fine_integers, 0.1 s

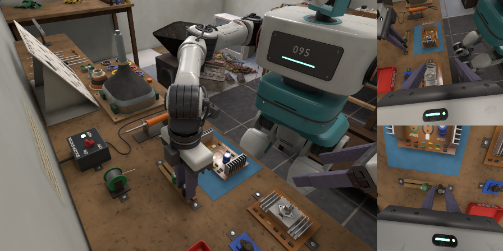R 587 -7 33, 0 0 -100, 12 99 0, 29. L 400 198 135, -7 -64 -77, -99 11 0, 94. Base. Camera 822 253 517, -53 -57 -63, -73 68 0
58703,-688,3273,-1943,-31326,-60,2949,40005,19848,13516,17070,-18988,6241,9400,0,0,0

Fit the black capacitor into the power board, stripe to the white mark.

58703,-692,3271,-1937,-31333,-61,0,40005,19847,13510,17070,-18989,6240,9400,1,3,2
